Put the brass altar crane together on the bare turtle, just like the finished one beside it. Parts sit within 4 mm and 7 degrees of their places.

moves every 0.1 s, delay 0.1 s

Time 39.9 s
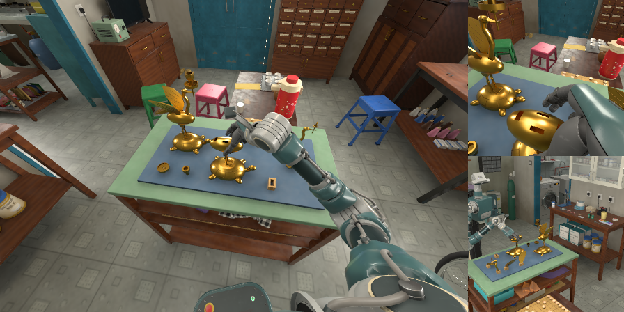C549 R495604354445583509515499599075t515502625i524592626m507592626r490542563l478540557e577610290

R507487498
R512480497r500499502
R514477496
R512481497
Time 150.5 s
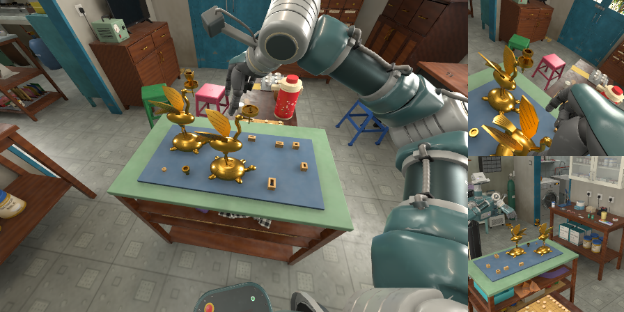C549 R494559348473596501481494598045t515506625i515587625m507544574r490540566l478539560e586549309

R438497476511471483500e450478521
R440498473512472483500e448478517
R444500471513473483500e448477512
R449501471513474483500e450477507
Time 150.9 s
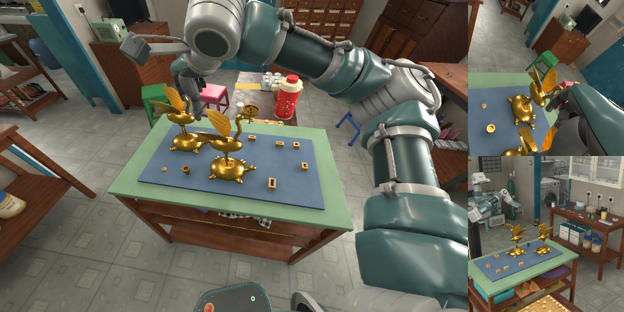C549 R469558340495599509441490580045t515506625i515587625m507544574r490540566l478539560e565539318

R455502472513477484500e454479503
R462503475511480486500e459482500
R470503478510483488500e466485498
R478503483507488491500e474491498
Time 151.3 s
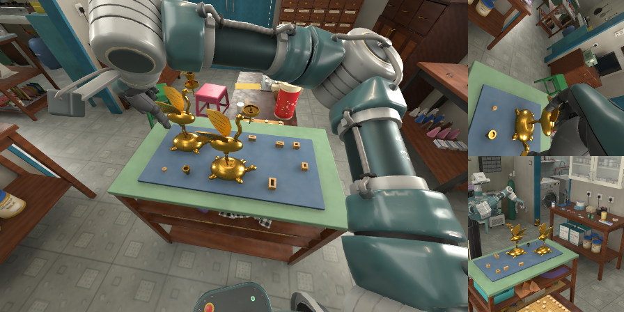C549 R451558330512595528416495554045t515506625i515587625m507544574r490540566l478539560e545530320

R486502488505492494500e483494498
R493501494503496497500
hold
hold
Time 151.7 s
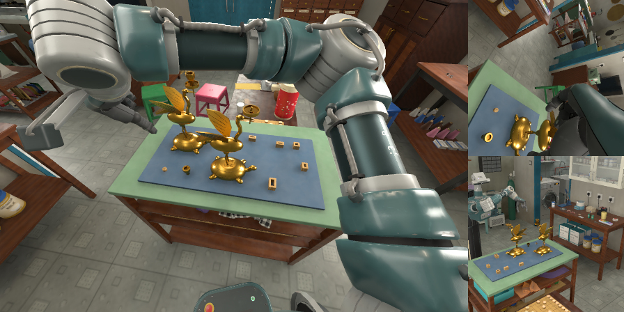C549 R445559325518591537409500542045t515506625i515587625m507544574r490540566l478539560e537526319

hold
hold
R500514502
R500528507
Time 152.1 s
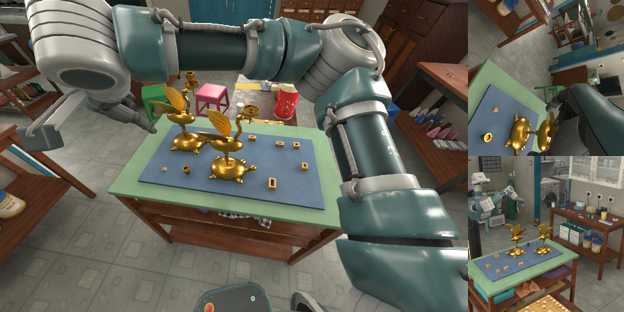C549 R445559325517591538409500542045t515506625i515587625m507544574r490540566l478539560e537526319

R502542512
R502548514
R502552514e506528506
R502552514
